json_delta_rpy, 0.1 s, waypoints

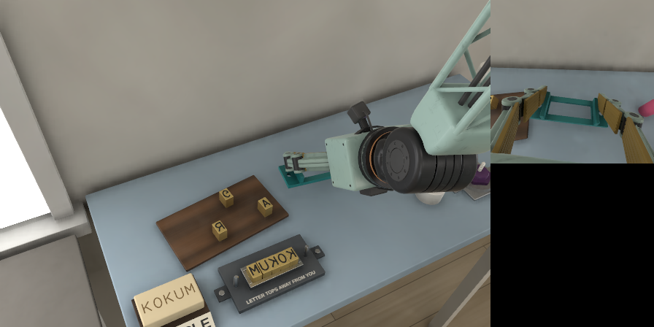R 820 242 83, 72 -11 -69, -16 -99 0, 116. Camera 336 671 717, 60 -32 -73, -45 -89 3

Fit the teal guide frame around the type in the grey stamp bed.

{"arm": {"position": {"x": -18.7, "y": 26.9, "z": 9.5}, "rotation": {"roll": -0.1, "pitch": -0.3, "yaw": -0.3}, "grip": 0.60}}
